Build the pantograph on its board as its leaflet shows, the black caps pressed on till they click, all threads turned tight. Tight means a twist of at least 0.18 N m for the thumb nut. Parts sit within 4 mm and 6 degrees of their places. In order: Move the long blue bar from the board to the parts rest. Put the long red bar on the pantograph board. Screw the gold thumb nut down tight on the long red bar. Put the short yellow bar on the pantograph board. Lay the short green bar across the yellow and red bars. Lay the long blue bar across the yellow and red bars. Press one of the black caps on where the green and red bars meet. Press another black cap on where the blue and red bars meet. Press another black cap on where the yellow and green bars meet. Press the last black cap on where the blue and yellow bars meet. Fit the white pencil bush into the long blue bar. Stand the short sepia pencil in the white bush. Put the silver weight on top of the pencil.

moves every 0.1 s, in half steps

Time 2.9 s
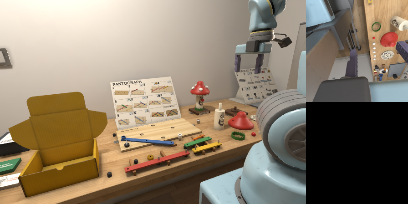C517 R587518380500600499467501594072e590434305

hold
hold
R498500502
R494498506502502498500
R490496510502502496500
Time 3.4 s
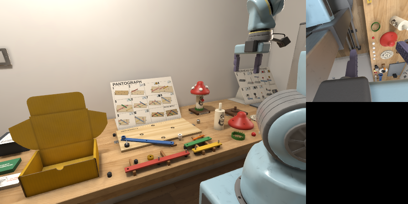C517 R586518380501600500467500595072e589434305

R483494513504504494500
R477492521506504494500e467492510
R471492525506506492500e457490514
R463492530508506492500e453490518
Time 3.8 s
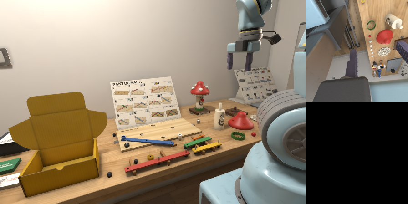C517 R581516385506600504471498596072e582432308

R456494532508508492500e449492520
R452498536508508490500e445494525
R444502539510508490500e439494529
R438508541510508492500
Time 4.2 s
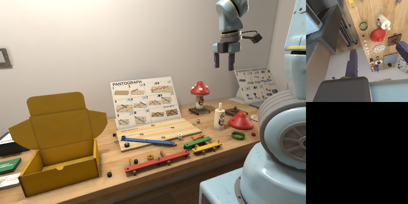C517 R570516393514599511477493597072e570431313

R432516541510508492500
R424522542510508494500
R420530542508508496500e430510545
R420540540506508496500e432514551
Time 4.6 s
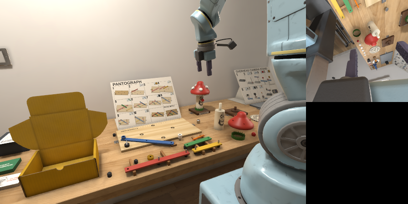C517 R553522403519597516482488598072e554432323

R418552538506510498500e433518553
R412560532506510502500e431522555
R415568528504508504500e435526557
R417574522502508504500e441530559
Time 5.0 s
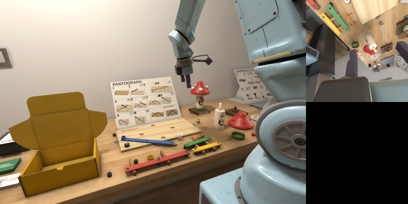C517 R535536410520597517489484598072e540437336

R419582516500510506500e445534559
R422586508498512508500e449538558
R426586502498512510500e455540556
R428586497495512512500e459542556
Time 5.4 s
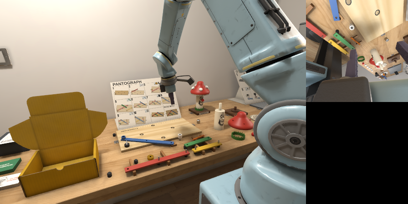C517 R517555412515598514499486599072e528445349

R434584493493514512500e463542554
R440582489493514512500e470542551
R443576483493514512500e476542547
R451568482494512510500e480538541
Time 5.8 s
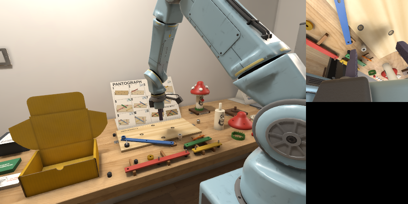C517 R504572409509599508511492599072e521455360

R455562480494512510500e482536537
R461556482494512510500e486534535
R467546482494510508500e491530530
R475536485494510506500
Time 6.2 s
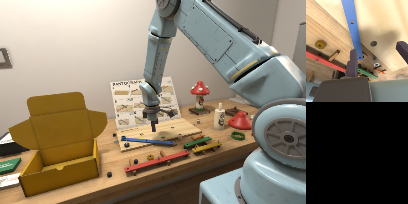C517 R496584405503600502519497598072e518462368

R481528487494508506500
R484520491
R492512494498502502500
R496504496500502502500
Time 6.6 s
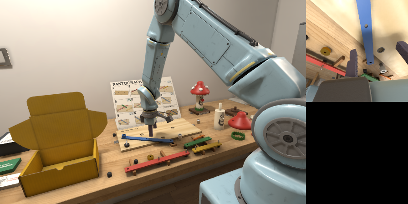C517 R493588404501600500523500597072e516466371

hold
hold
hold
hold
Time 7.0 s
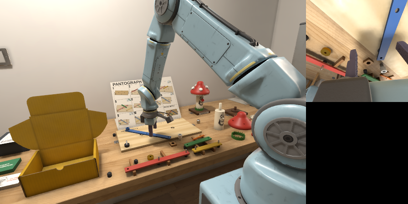C517 R493588404500600500523500597072e517466371

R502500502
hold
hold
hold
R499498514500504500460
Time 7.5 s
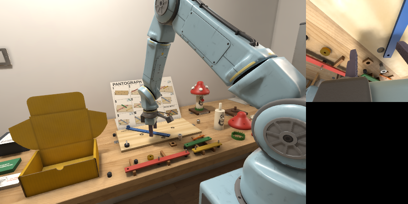C517 R494588404500600500523500597072e517466371

R496494534500510500460
R495492560500516500460
R492490578498520500500
R492490576498520500500
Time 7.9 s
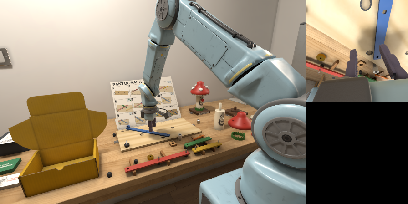C517 R493586416500600499534501594035e518469375

R495492558500516500500
R498500536502510500500
R499510522
R498514510500502500500
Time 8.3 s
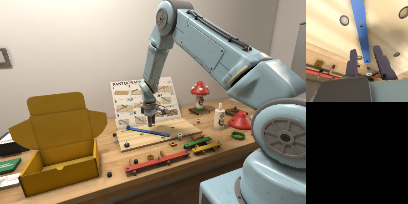C517 R492586425500600499541500591031e517473379

R498510502
R500506500
hold
hold
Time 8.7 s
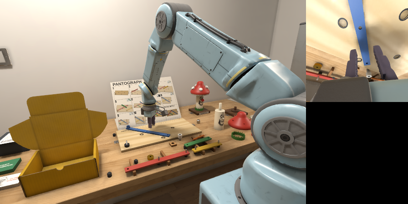C517 R492588425500600499542500591031e517474379

hold
R494514504
R488528505
R486536505
